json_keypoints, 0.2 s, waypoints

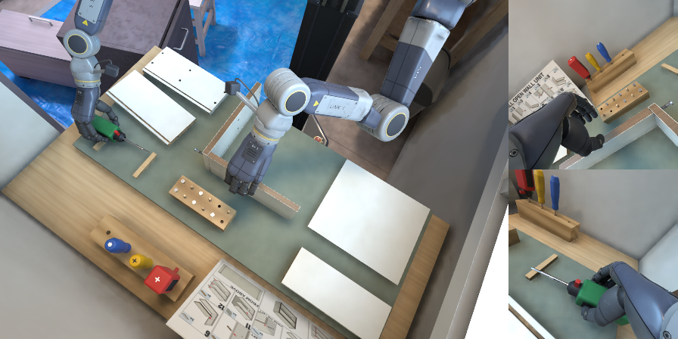R 528 -455 60, 6 31 -95, 99 -10 3, 40, tips 15 19 125, 21 73 126, 4 73 126, -12 73 122, -27 73 109. L 542 -35 193, 0 0 -100, -98 19 0, 33, tips 15 -23 124, 21 -71 125, 4 -71 125, -13 -71 122, -27 -74 109. Base. Camera 762 39 840, -35 -7 -93, -38 92 7
{"right": {"points": [521.5, -492.1, 174.1, 498.7, -451.7, 59.5, 558.1, -457.4, 61.2], "thumb": [14.9, 18.6, 124.7], "index": [20.9, 73.2, 126.0], "middle": [4.0, 73.5, 125.6], "ring": [-12.5, 73.5, 121.8], "little": [-27.5, 72.8, 108.9]}, "left": {"points": [541.9, -34.6, 313.3, 515.6, -29.4, 193.3, 567.8, -39.6, 193.2], "thumb": [15.5, -22.8, 124.1], "index": [21.0, -71.1, 125.3], "middle": [3.9, -70.9, 125.4], "ring": [-12.8, -70.9, 121.5], "little": [-27.2, -73.6, 109.1]}, "base": [0.0, 0.0, 0.000]}

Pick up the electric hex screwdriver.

{"right": {"points": [520.9, -491.9, 173.9, 505.5, -452.2, 59.6, 550.0, -456.4, 60.8], "thumb": [14.9, 24.6, 123.7], "index": [20.9, 69.2, 125.0], "middle": [4.0, 72.5, 124.6], "ring": [-12.5, 67.5, 121.8], "little": [-27.5, 71.8, 108.9]}, "left": {"points": [541.7, -34.6, 313.4, 515.2, -29.4, 193.5, 567.7, -39.6, 193.4], "thumb": [15.5, -22.6, 124.1], "index": [21.0, -71.3, 125.3], "middle": [4.1, -70.3, 125.6], "little": [-27.7, -73.2, 109.3]}}
